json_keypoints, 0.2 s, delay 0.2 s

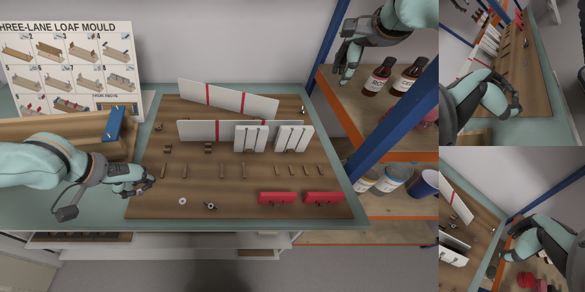R 575 -273 232, 0 0 -100, 98 -18 0, 36, tips 12 15 104, 18 64 105, 3 64 105. L 386 189 37, 0 0 -100, -50 87 0, 6, tips 15 -26 90, 15 -50 92, 5 -38 53. Base. Head 0 40. Camera 164 0 468, 65 0 -76, 0 -100 0
{"right": {"points": [575.5, -273.2, 352.0, 547.3, -268.2, 232.1, 602.8, -278.1, 231.9], "thumb": [12.5, 14.7, 104.2], "index": [18.3, 63.6, 105.4], "middle": [3.4, 63.8, 105.1]}, "left": {"points": [386.2, 188.7, 157.0, 379.8, 200.3, 37.1, 392.7, 177.9, 37.0], "thumb": [14.8, -25.6, 90.3], "index": [15.2, -50.2, 91.7], "middle": [5.3, -37.9, 53.0]}, "base": [0.0, 0.0, 0.000], "head": [0.000, 0.699]}

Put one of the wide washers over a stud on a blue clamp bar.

{"right": {"points": [575.1, -273.5, 352.1, 546.9, -268.5, 232.2, 602.5, -278.5, 232.0], "thumb": [12.4, 14.8, 104.2]}, "left": {"points": [401.0, 195.5, 225.7, 395.9, 204.4, 105.8, 406.5, 187.4, 105.7], "thumb": [15.1, -30.2, 88.6], "index": [16.0, -45.4, 89.5], "middle": [5.3, -37.9, 52.9]}, "base": [0.0, -0.1, 0.000], "head": [-0.001, 0.699]}
